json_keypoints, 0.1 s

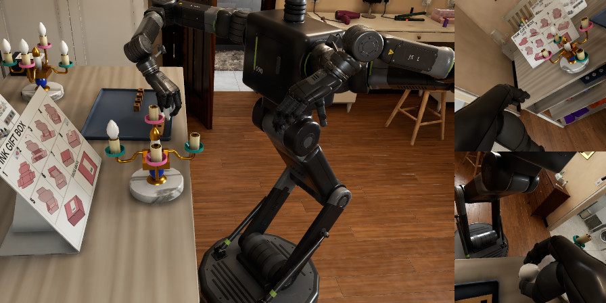R 312 -207 992, 1 -2 -100, -48 88 -2, 25, tips 15 25 124, 23 66 125, 7 66 125, -10 41 57, -21 40 52. L 236 340 1183, 1 0 -100, -94 34 -1, 96, tips 15 12 123, 21 -106 124, 4 -106 125, -13 -107 122, -28 -104 102. Base. Camera 888 991 1652, -48 -70 -52, -84 54 5
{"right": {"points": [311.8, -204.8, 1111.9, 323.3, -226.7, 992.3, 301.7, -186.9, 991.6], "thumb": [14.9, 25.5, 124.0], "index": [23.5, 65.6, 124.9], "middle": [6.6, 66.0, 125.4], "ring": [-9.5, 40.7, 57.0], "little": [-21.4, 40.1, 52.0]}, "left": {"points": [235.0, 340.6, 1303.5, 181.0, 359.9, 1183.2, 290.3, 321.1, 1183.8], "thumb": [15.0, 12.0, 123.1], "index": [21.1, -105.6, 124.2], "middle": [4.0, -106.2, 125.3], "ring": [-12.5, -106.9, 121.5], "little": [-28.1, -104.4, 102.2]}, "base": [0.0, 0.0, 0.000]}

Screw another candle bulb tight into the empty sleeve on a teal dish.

{"right": {"points": [319.7, -153.2, 1138.6, 329.4, -167.6, 1018.9, 312.2, -142.5, 1018.3], "thumb": [15.3, 37.4, 121.2], "index": [22.5, 59.2, 123.3], "middle": [6.4, 59.5, 123.3], "ring": [-10.5, 41.5, 56.2], "little": [-21.0, 40.2, 52.0]}, "left": {"points": [235.0, 340.7, 1303.3, 181.0, 360.0, 1183.0, 290.3, 321.1, 1183.7]}, "base": [-0.2, -0.2, 0.000]}
